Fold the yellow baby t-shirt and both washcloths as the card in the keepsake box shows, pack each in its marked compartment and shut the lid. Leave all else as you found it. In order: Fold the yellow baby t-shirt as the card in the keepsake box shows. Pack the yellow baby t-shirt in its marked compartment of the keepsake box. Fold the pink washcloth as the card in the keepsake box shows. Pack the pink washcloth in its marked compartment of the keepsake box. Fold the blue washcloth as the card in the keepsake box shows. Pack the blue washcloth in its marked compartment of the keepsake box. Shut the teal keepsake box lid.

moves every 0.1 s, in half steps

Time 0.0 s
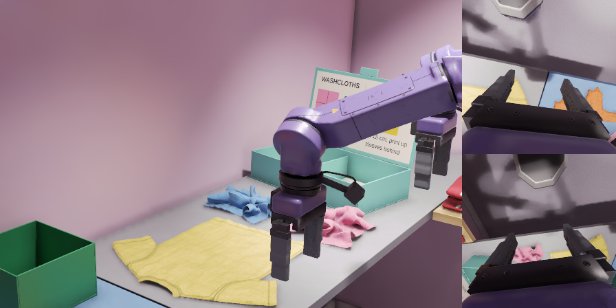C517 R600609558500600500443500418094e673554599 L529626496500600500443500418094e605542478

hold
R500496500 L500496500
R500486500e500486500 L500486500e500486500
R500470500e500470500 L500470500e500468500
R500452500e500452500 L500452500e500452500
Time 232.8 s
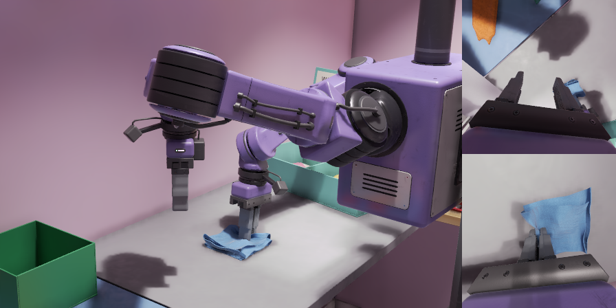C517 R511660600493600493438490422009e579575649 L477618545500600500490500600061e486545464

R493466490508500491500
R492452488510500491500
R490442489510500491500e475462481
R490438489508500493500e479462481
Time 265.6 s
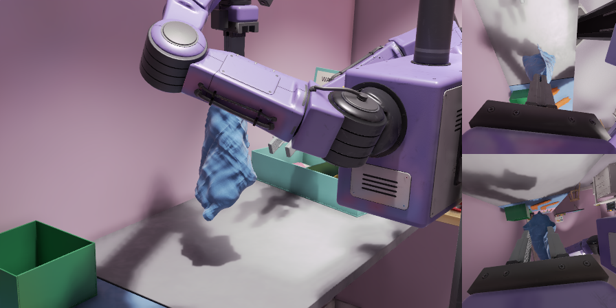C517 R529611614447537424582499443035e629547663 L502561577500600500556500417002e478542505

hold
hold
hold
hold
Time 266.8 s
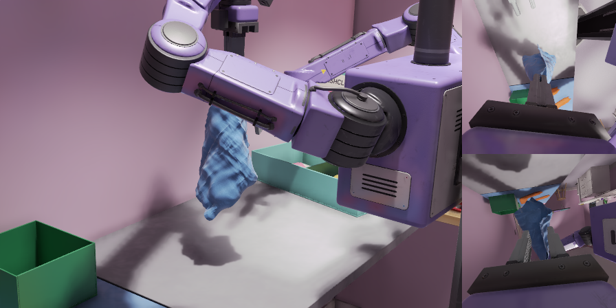C517 R520597607461534414591500458035e619543661 L502561577500600500556500417002e478542505

R463462451495474504500 L500500500
R466476448495478504500e430494485
R468490445496482501500e434498485
R472506438e445502486
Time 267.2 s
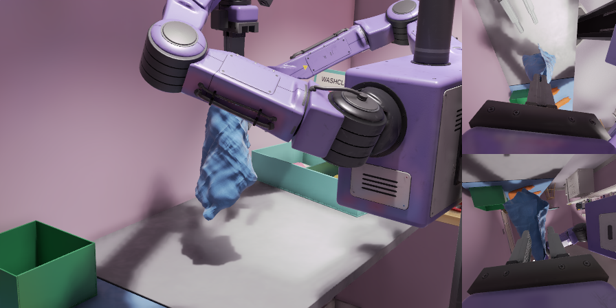C517 R514593598472531409595500470035e607541659 L502561577500600500556500417002e478542505

R474514433498496501500e455506489
R482520438
R488520451
R495514470
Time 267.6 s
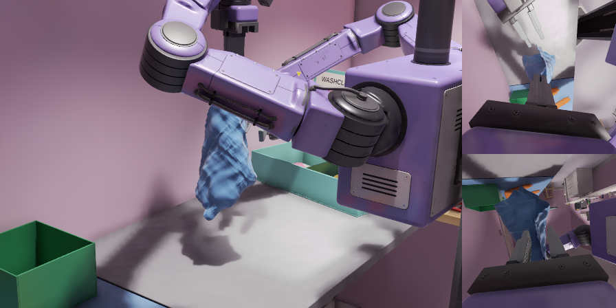C517 R511596588473531409596500471035e600543657 L502561577500600500556500417002e478542505

hold
hold
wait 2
R499500496
R497500490
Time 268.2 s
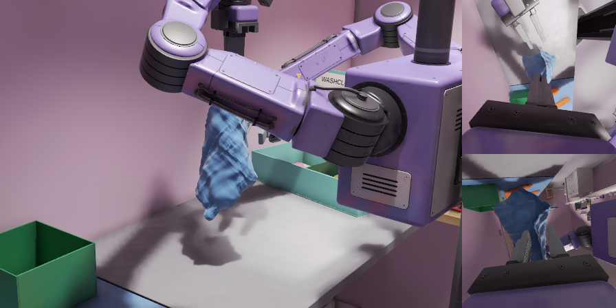C517 R511597587472531409596500471035e599543657 L502561577500600500556500417002e478542505

R494502483
R493502479
R492502475
R492502475
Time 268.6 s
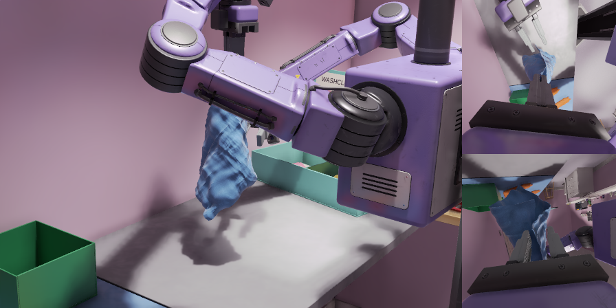C517 R510597584472531409596500471035e598543656 L502561577500600500556500417002e478542505

R495502478
R497502484
R497500490
hold
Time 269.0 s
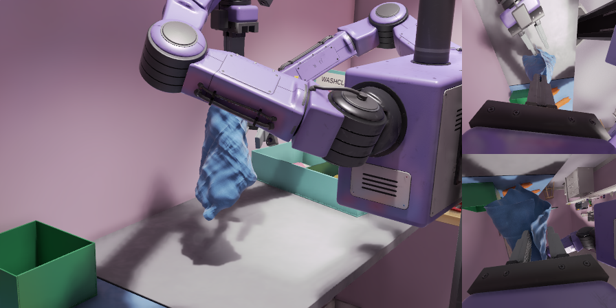C517 R509597581472531409596500471035e596543655 L502561577500600500556500417002e478542505

hold
hold
R502500499500500500481
hold
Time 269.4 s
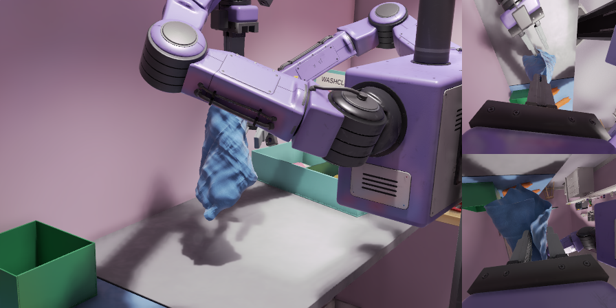C517 R509597581472531409596500471017e596543655 L502561577500600500556500417002e478542505

hold
R500500500
R500500500500498500484
hold
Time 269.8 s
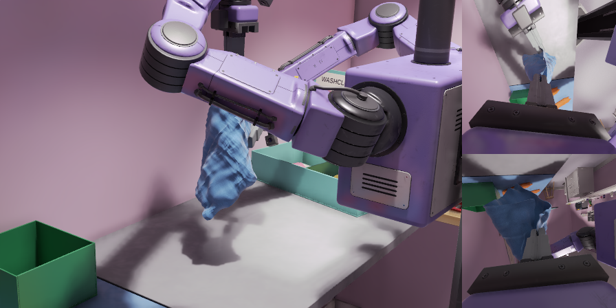C517 R509597581472531409596500471002e596543655 L502561577500600500556500417002e478542505

hold
hold
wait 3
R501500502502502499500 L500500500500494500500
L500502500500484500500
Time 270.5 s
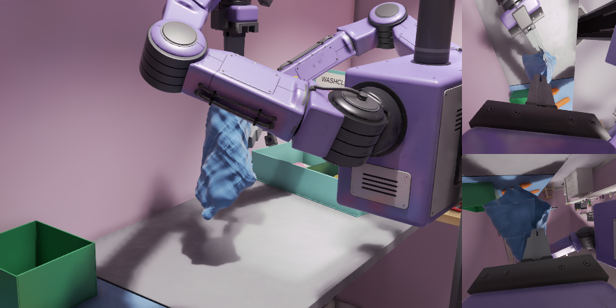C517 R509597581473531409596500472002e596543655 L502561577500600500556500417002e478542505

R501498504502502499500 L500502500500472500500
R501500504502502499500 L502502499500464500500
R502500506502502499500 L502502499500458500500
R502500506502502499500 L500504500500456500500
